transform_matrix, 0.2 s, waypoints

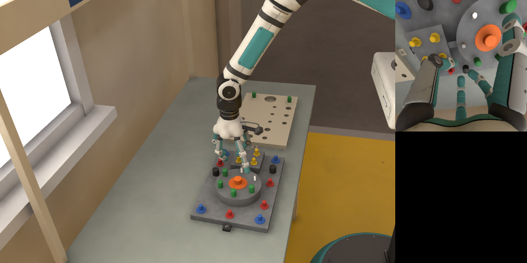R 599 101 112, 1 0 -100, 95 30 1, 31, tips 0 -24 146, 102 -33 138, 14 18 146, -14 19 146, -102 -33 138. Base. Camera 438 1168 942, 20 -80 -56, -98 -19 -8
matrix: -0.302 0.953 0.008 0.599 0.953 0.302 0.004 0.101 0.001 0.009 -1.000 0.112; gripper: 0.031; thumb: 0.000 -0.024 0.146; index: 0.102 -0.033 0.138; middle: 0.014 0.018 0.146; ring: -0.014 0.019 0.146; little: -0.102 -0.033 0.138
base: 0.000 0.000 0.000

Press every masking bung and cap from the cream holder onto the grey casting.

matrix: -0.294 0.956 0.007 0.580 0.956 0.294 0.003 0.050 0.001 0.008 -1.000 0.114; gripper: 0.035; thumb: 0.000 -0.025 0.146; index: 0.112 -0.036 0.130; middle: 0.015 0.020 0.146; ring: -0.015 0.020 0.146; little: -0.110 -0.036 0.131
